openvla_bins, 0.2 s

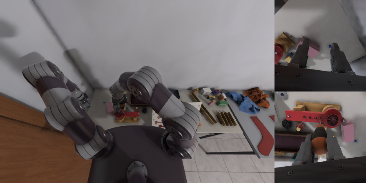R -119 110 718, 0 55 83, -97 20 -13, 29. L -421 108 784, 1 57 82, -68 -60 42, 46. Base. Head 0 56. Camera 1729, 0 -56 -83

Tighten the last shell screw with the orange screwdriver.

128 128 128 128 127 127 48 128 128 128 128 128 128 125 128 128 128 128 128
